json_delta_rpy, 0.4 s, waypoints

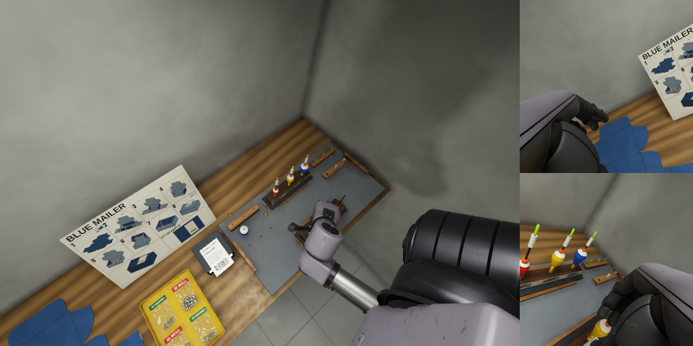R 200 -377 218, 2 -8 -100, 22 -97 8, 25, tips 15 27 124, 22 67 125, 5 67 125, -11 40 66, -27 38 59. L 450 340 395, 0 0 -100, -100 0 0, 96, tips 15 12 123, 26 -105 124, 5 -106 125, -16 -106 122, -40 -102 103. Base. Head -54 60. Camera 199 -54 987, 29 -40 -87, -81 -58 0

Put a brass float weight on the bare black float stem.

{"right": {"position": {"x": 32.8, "y": 7.4, "z": -17.9}, "rotation": {"roll": 0.7, "pitch": -2.0, "yaw": -11.0}, "thumb": {"thumb_x": 0.1, "thumb_y": -0.2, "thumb_z": -0.1}, "index": {"index_x": 0.2, "index_y": 0.8, "index_z": -0.4}, "middle": {"middle_x": 0.0, "middle_y": -0.1, "middle_z": 0.0}, "ring": {"ring_x": 0.0, "ring_y": 0.0, "ring_z": 0.1}, "little": {"little_x": -0.2, "little_y": -0.3, "little_z": -0.8}}, "left": {"position": {"x": -0.2, "y": 0.0, "z": 0.2}, "thumb": {"thumb_x": 0.0, "thumb_y": -0.1, "thumb_z": 0.0}, "index": {"index_x": 0.0, "index_y": 0.1, "index_z": 0.0}, "middle": {"middle_x": 0.0, "middle_y": 0.1, "middle_z": 0.0}}, "base": {"forward": 0.1, "left": 0.2, "turn_left": 0.0}}
